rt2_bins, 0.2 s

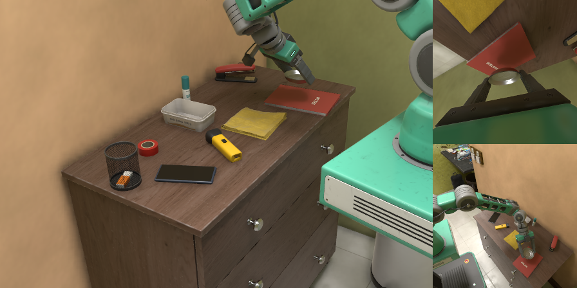R 589 -277 807, -7 -63 -77, 99 -11 0, 77. Camera -249 813 1396, 64 -58 -51, -69 -72 -4

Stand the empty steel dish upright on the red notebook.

0 127 118 98 121 129 132 100
